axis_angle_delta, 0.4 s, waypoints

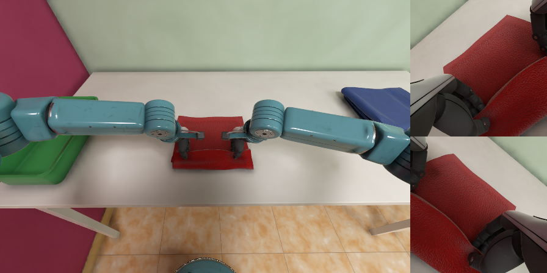R 482 -104 826, -26 9 -96, 97 0 -26, 5, tips 16 41 121, 21 60 124, 4 61 124. L 482 67 826, -26 -9 -96, -96 0 26, 7, tips 16 -39 121, 21 -60 124, 4 -62 124. Base. Head 0 50. Camera 172 0 1291, 64 0 -77, 0 -100 0

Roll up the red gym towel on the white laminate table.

right position: -0.4 0.0 0.0; rotation: 0.01 1.00 -0.02 2.2; gripper: 0.0; thumb: 0.0 0.6 -0.2; index: 0.0 -0.7 -0.2; middle: 0.0 -0.4 -0.1
left position: -0.2 0.0 0.0; rotation: -0.01 1.00 0.01 2.4; gripper: 0.0; thumb: 0.1 -0.7 -0.2; index: -0.1 0.6 -0.2; middle: 0.0 0.4 -0.1
base: 0.0 0.0 0.0
